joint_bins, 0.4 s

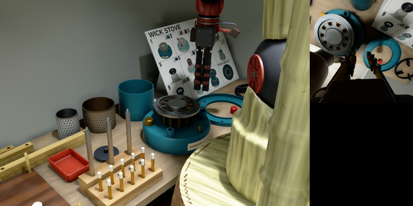R joints 45 15 29 100 2 36 -70, 401 -368 157, 1 1 -100, 39 -92 0, 36. Torso joints 266. Camera -80 435 564, 57 -68 -46, -77 -64 -1

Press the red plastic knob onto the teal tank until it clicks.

155 153 128 105 125 127 127 69 128
